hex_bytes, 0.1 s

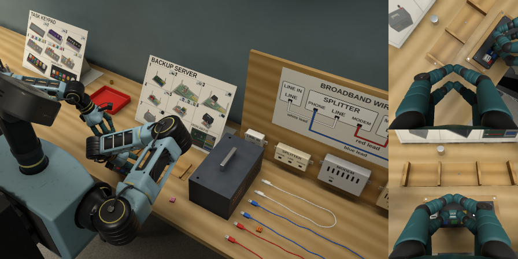R -246 1008 903, 33 81 49, 83 -1 -55, 0, tips 19 -7 130, 19 7 130, -19 13 131, -19 -15 131. L -343 971 1014, 39 92 2, 5 0 -100, 0, tips 19 7 130, 19 -7 130, -19 -6 130, -19 7 130. Base. Camera 1872, 0 69 73, 100 0 0

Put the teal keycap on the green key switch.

800800800800800800FF3800800800800800800800800800800800800800800800800800800FFF800800800800800800800800800800800800800800800
